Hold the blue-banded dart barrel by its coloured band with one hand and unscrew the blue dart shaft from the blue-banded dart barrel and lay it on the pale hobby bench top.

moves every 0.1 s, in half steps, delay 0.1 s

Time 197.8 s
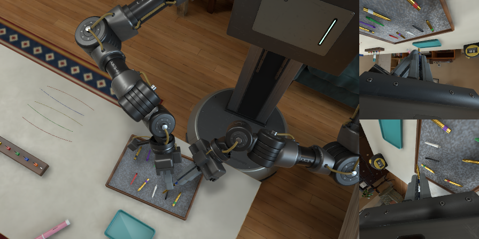C563 R507734312517579441499560580006e455681399 L513730315430557457549495413004e627716329

L500498502594422557500
L500498502594424557500
L500498502597422559500e468544607
L500498502597422559500e468528587
L500498502595422559500e480512550
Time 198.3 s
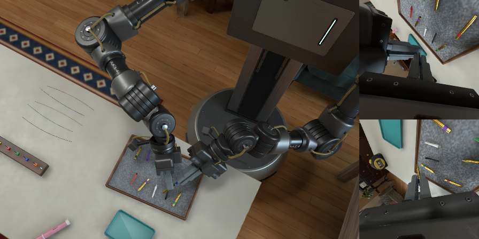C563 R507734312517579441500560580006e455681399 L514730315430557457568571483004e622731353

L500498500594422557500e491504521
L502498500597422559500e498500502
L502498500594422557500e498500500
L500496502594422557500e500500498
L500496502586430552500e500498498
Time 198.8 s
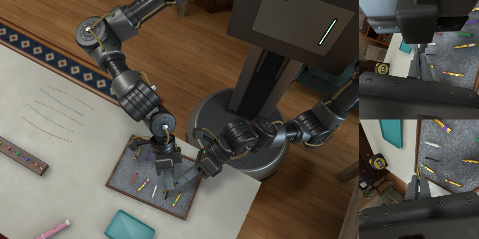C563 R508734312517579441500560580006e455681399 L514731315430557457510567573004e619733361

L500496502557454536500
L500496500525478516500
Le501498492
hold
hold
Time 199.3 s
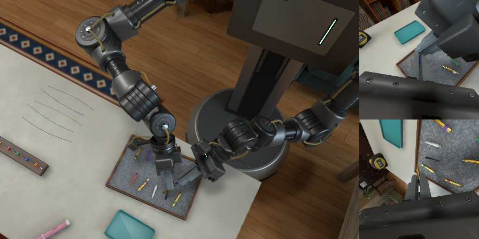C563 R508734312517579441499560580006e455681399 L514730315430557457469529590004e618733361

L500498502498502498510
L500496502498502498507
hold
hold
hold
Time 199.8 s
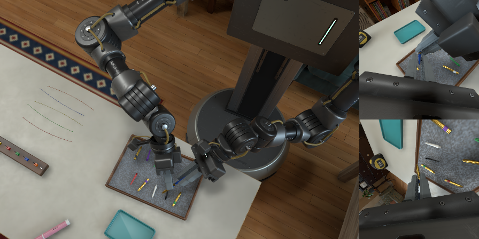C563 R507734312516579441500560580006e455681400 L514730315430557457469530590011e619733361

L498498500477518488500e502500496
L498500500443546466500e503500492
L498500500416568450500
L500498500406578443500
L502498500403578441500
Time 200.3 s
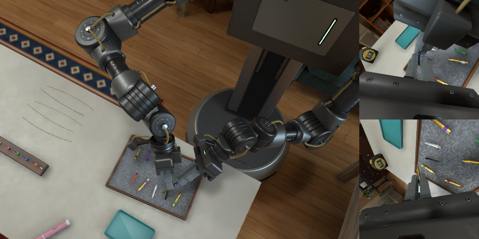C563 R507734312516579441500560580006e455681400 L514730315430557457498559581011e620732358

L500500500403580441500
L500500502403580441500
L500500502405578441500e515432401
L500500502403578441500
L500500500405578441500
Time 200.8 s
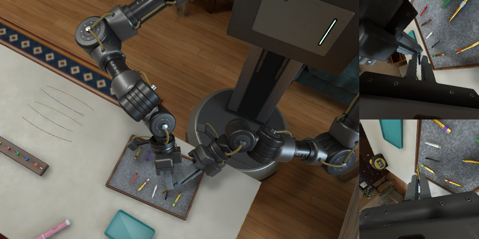C563 R507734312516579441500560580006e455681400 L514730315430557457563577498011e626721334

L500502500405580439500e492406416
L498500502405578441500
L500500500405578441500
L500502502405578441500e472390444
L500500500405576441500
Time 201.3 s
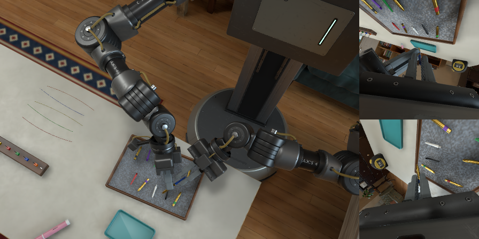C563 R507734312516579441500560580006e455681400 L514730315430556457556507418011e625698314

L500500500403578439500
L500500500405578439500e452382475
L500500500405578439500
L500500500405578441500e442380500
L500500500405576441500
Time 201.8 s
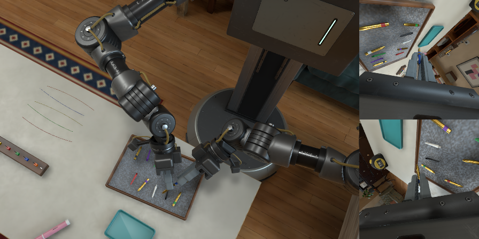C563 R507734312516579441500560580006e455681400 L513730315430557457485429431011e615670306

L502500498403578441500
L502500500405576441500
L502500498405578441500e465442519
L500500500405578441500e486480507
L502502500405578441500e500498500
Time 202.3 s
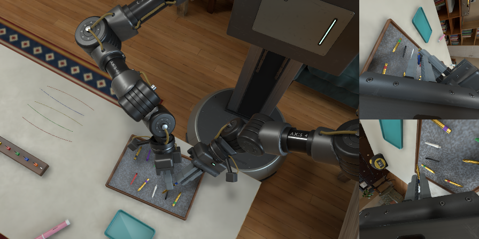C563 R507734312517579441500560580006e455681400 L513730315430557457431431522011e602648310

L502500500403578441489e496496502
L500498500427560455500e500496502
L498500502460532475500
hold
hold
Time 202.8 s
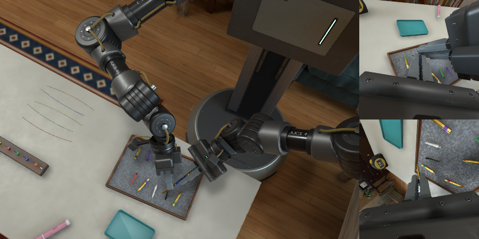C563 R507734312517579441500560580006e455681400 L514730315430557457444494583004e601647311

L500500500500500500500e510514495
Le519528491
Le525538484
L500498500519484513500e543566479
L500500500552458532500
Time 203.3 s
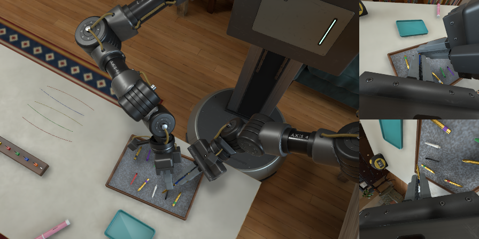C563 R507734312517579441500560580006e455681400 L513730315430557457445495583004e604651309

L500500500580434550500
L502500500592424557500
L500500500595422559500
L500498500597422559500
L500498500595422559500
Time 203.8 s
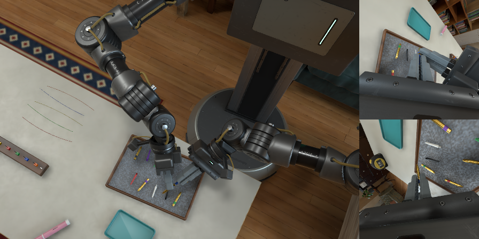C563 R507734312517579441499560580006e455681400 L514730315430557457429435528004e617676307

L500498500595422559500
L500500502595422559500
L500500502595422559500e522604561
L500498502595422559500
L500498500595422559500
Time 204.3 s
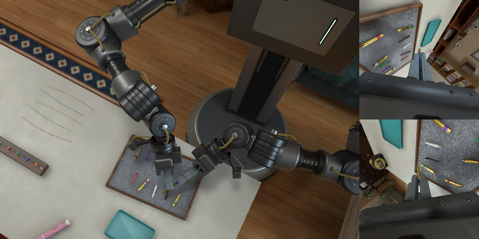C563 R507734312517579441500560580006e455681400 L514730315430557458480427435004e625703318

L500498500595422559500
L500498500592422557500
L500498502595422559500
L500498502595422559500e483558597
L500498502595422559500
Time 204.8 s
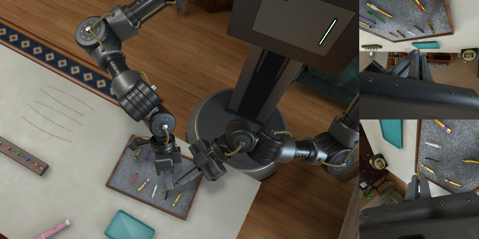C563 R507734312517579441500560580006e455681400 L514730315430557458553502415004e625724340

L500498500595422559500e470534588
L500498500595420559500e470526580
L500498500592422557500e479512546
L500498500594422557500e489504519
L500498500594422557500e500500500
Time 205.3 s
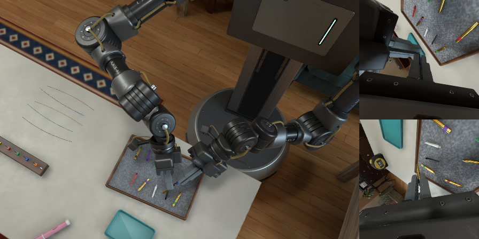C563 R507734312516579441500560580006e455681399 L514730315430557457566575492004e619733360

L500498500595422559500e500500502
L500498502595424559500e500500502
L500498502597422559500e500500504
L500498500590428556500e500500502
L500500500559452536500
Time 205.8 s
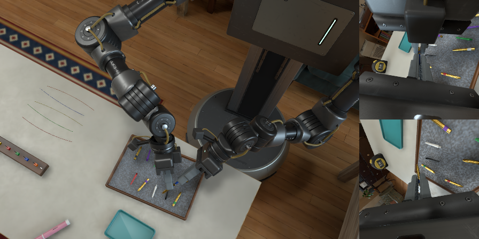C563 R507734312517579441500560580006e455681400 L514730315430557457504563577004e619733361

hold
hold
hold
L502498502
L506496502
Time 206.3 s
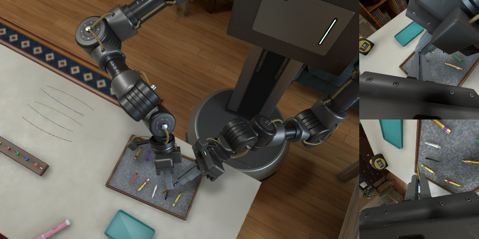C563 R507734312516579441500560580006e455681400 L514730315430557457478540589004e618733361

L510492505498502500500
L513492507494504496500
R492502503499494508500 L514494505477518486500e515504489
R478504508497484518500 L518498501458532473500e519502485
R459510517494470532500 L518504495435552461500
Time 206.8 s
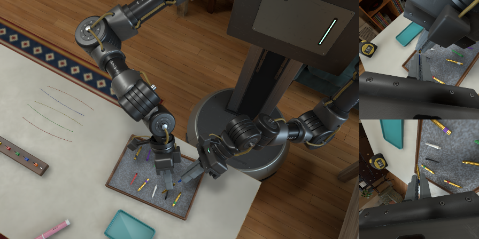C563 R507735312516579441496560580006e455681400 L517729316430557457487549586004e620733360

R444512524493458547500 L518506493420564450500
R432516529494450557500 L519510491412572444500
R428516527494444561500 L519510491410574442500e549460398
R426518527496444560500 L519510491409574440500
R426518529498442560500 L519510491407574441500
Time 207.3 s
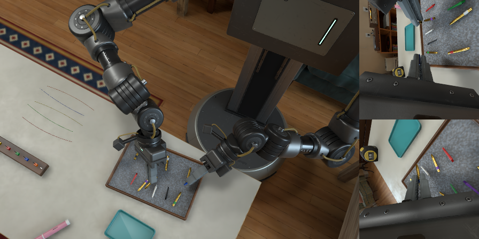C563 R492738318505581441445551566006e451678406 L521730314431556455549582528004e630729345

R426518529500442562500 L518512493409574440500
R426518531502444562500 L520512493409574438500e525416400
R432518527504448556500 L520510493411572438500
R440524524504454550500 L519510491409572438500
R457534517503466536500 L519512491411572438500
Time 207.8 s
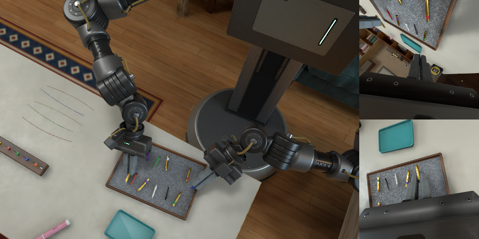C563 R475742324492581442406513531006e446674416 L526733312432556454570535438004e637710320

R475540510502480522500 L519512489411572438500e491392432
R488536505 L519512491411574436500e484390441
R498526502 L519512489411572438500e474388452
R500516500 L519512491411572436500e467392462
R502510500 L521510490411572436500e460390473
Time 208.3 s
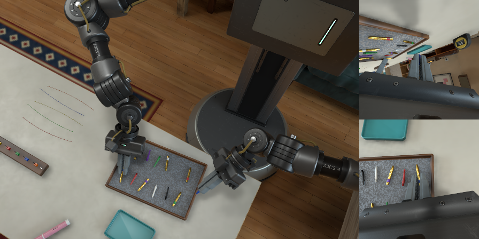C563 R471750326489580442402500519006e446677419 L530735310432556453518450415004e635686305

L520510493411572436500e453394483
L519510491411572436500e443394494
L519510489411570436500e456420497
L521510488411570434500e484464499
L521512490413570434500e512504497
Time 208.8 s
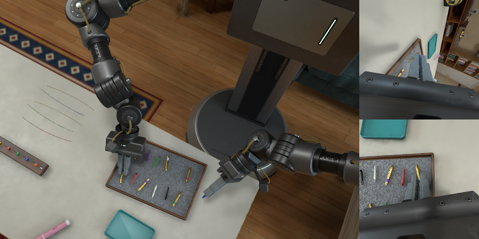C563 R471751326489580441402500519006e446677419 L534738307433556451446418481004e624661301

L521512490413572434500e522512494
L519510491413572436500e522510494
L517512491415570438500e522516496
L516518493426560445500e518522499
L514528493441548456500e514528501
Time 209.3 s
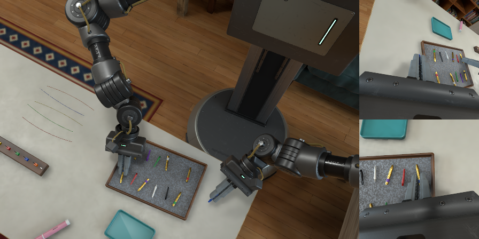C563 R471751326489580441402500519006e446678419 L539741305434556450428473564004e627662300

L508538497464530473500e510534503
L502544500483516487500e509548507
L500538500e509544507
L500528500498500500500e509538507
L500516500e508528505
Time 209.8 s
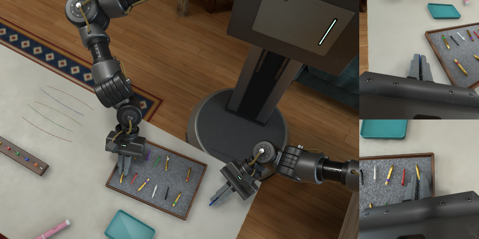C563 R471751326489580442402500519006e446678419 L540749304434556450439500579004e630671301

L500510502e510520503
Le508512501
hold
hold
R500500500500500500510 L500500500500502498512
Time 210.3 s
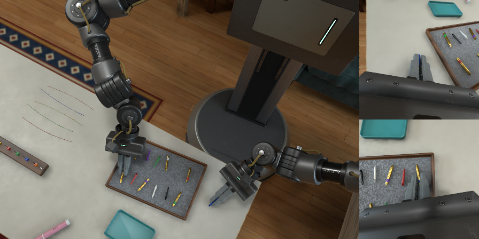C563 R471751326489580442402500519006e446678419 L540751304434555449439500579004e632675302

hold
L500498498500500500500
hold
R500498500 L502498500
R500492502 L502494502
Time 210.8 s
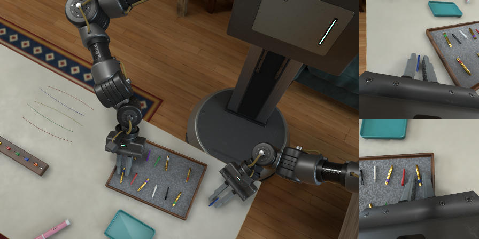C563 R471751326489580442402500519016e446678419 L540751304434556449439500579016e632675302

R500482504500500500503 L504484504500500500503
R500464506 L506466506
R503446510500500500518e490464501 L511450509500500500517
R503424516 L517432515
R506412524500500500522 L526422520500500500520
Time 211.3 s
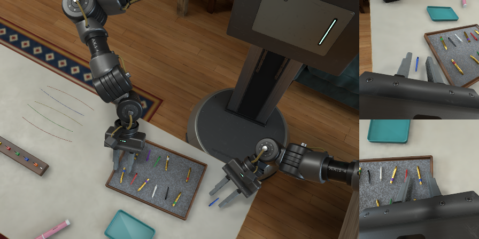C563 R471743328489580441402500519034e445674420 L542744306434556449439500579033e634672300

R506402528 L532414526
R506406530502500500512 L534418526500500500512e529476492
R504424524 L528436520
R503450516 L519456513
R503476508 L508480505
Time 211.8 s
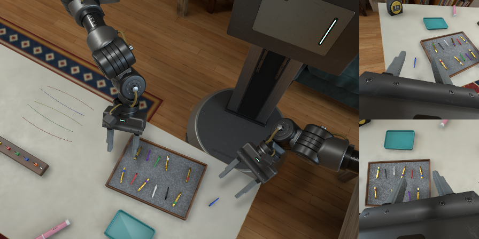C563 R472723334489580442402500519060e442662422 L549726311434556450439500579059e641666298

hold
hold
R500500500
L502500500
hold
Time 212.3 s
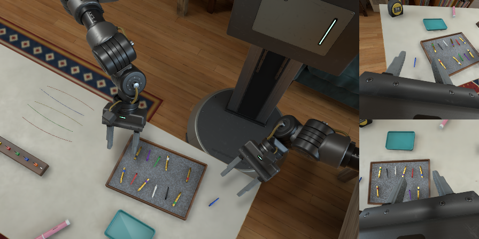C563 R472721334489581442402500519060e441660422 L549725311434556449439500579059e641666298

hold
hold
hold
hold
hold
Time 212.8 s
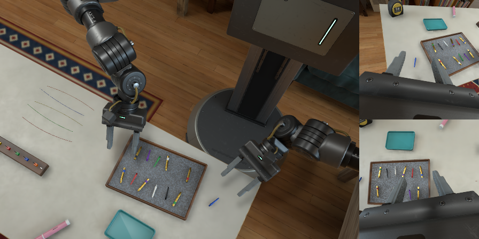C563 R472721334489581442402500519060e441660422 L550725311434556449439500579059e641666298

done
